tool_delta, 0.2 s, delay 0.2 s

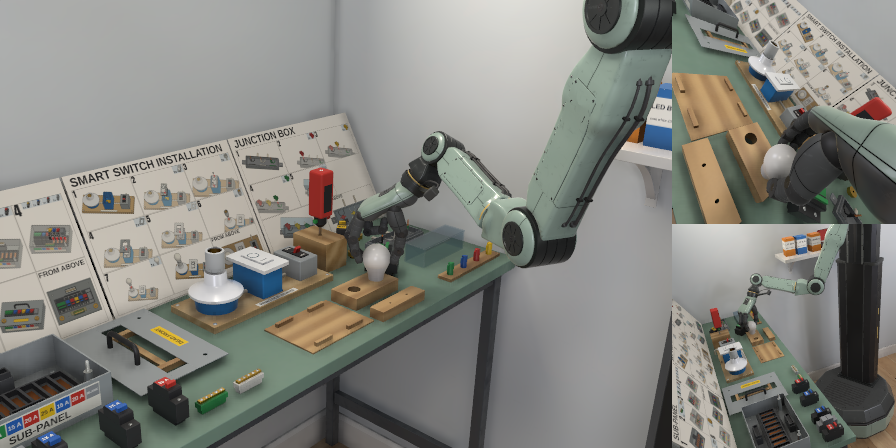R 100 636 1502, 0 100 0, -98 0 20, 53, tips 20 21 148, 31 93 150, 8 92 150, -13 48 76. Base. Camera 1518, 1 35 94, 100 -2 0

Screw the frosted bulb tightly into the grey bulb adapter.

R500501450500500500485t501518497i499488498m500489498r500501495 B500500500
